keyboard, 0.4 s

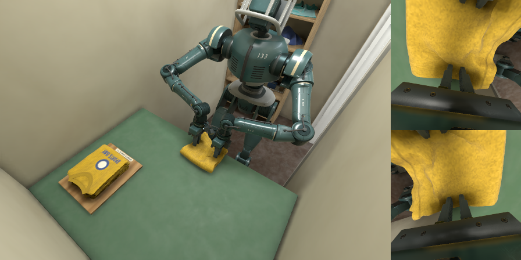R 30 830 680, -10 98 -16, -59 -19 -78, 17. L 136 829 606, -13 98 -13, 59 18 79, 17. Base. Camera 1633, 2 73 68, 100 -3 0

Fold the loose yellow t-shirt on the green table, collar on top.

R> r13 w1 z38 L> r13 w1 z38
